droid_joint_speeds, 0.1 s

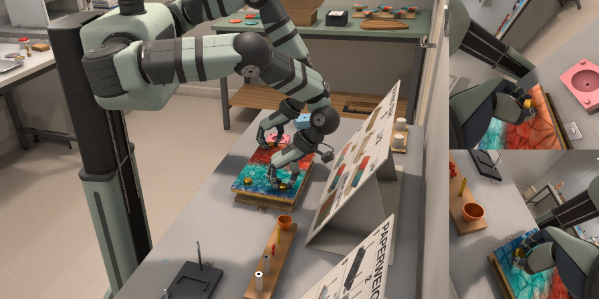R joints 98 -5 35 62 69 -63 138, 435 -120 65, -1 -1 -100, -99 -13 1, 16, tips 13 26 104, 17 54 106, 3 54 105, -10 49 103. L joints 113 -11 5 90 -21 -57 -147, 382 97 65, -1 -1 -100, 99 11 -2, 16, tips 14 -25 104, 19 -53 105, 4 -53 104, -11 -48 102. Torso joints 777. Base. Camera 497 -1035 700, -19 85 -49, 98 18 -7

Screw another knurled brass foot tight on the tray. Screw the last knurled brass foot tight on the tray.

[-0.01, 0.06, 0.03, 0.01, -0.01, 0.02, 0.02, 0.99, 0.000, 0.000, 0.000, 0.000, 0.000, 0.000, 0.000, 0.000, 0.000, 0.000, 0.000, 0.000, -0.01, -0.04, 0.01, -0.04, 0.01, -0.04, 0.00, 0.99, -0.010, -0.004, 0.002, 0.000, 0.000, 0.000, 0.008, -0.005, 0.009, 0.000, 0.000, 0.000, 0.001, 0.000, 0.000, 0.00]
